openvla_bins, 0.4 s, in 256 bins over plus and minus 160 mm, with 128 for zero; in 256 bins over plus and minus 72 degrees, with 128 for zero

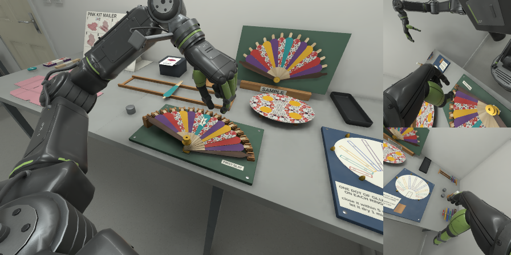R 557 46 83, 0 77 64, 58 -52 63, 96, tips 15 -12 123, 21 106 124, 4 106 125, -13 107 122, -28 104 102. L 59 -48 395, 20 74 64, -72 -33 61, 9, tips 15 -29 123, 16 -63 124, 6 -43 73, -10 -40 65, -22 -39 59. Base. Head 35 40. Camera 1251, 0 -77 -64

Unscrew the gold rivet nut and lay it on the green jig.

128 128 128 128 128 128 255 128 128 128 128 128 128 128 128 128 128 128 128 128 128 128 88 154 157 140 167 155 48 128 128 128 128 128 128 128 128 128 128 128 129 128 128 128 128 128 128 128 128
